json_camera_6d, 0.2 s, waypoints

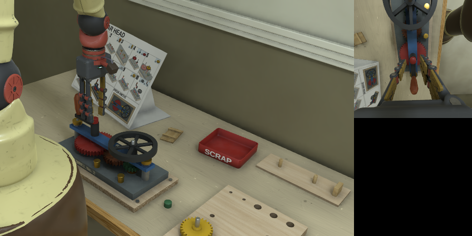R -246 -20 1336, -8 88 48, -64 32 -70, 42. Base. Camera 823, 8 -87 -48
{"arm": {"position": [-0.246, -0.020, 1.336], "rotation": [0.767, 0.358, -0.533, -0.637, 0.325, -0.699], "gripper": 0.042}, "base": [0.000, 0.000, 0.000]}

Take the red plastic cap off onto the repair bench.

{"arm": {"position": [-0.248, -0.010, 1.341], "rotation": [0.766, 0.366, -0.529, -0.637, 0.327, -0.698], "gripper": 0.042}, "base": [0.000, 0.000, 0.000]}
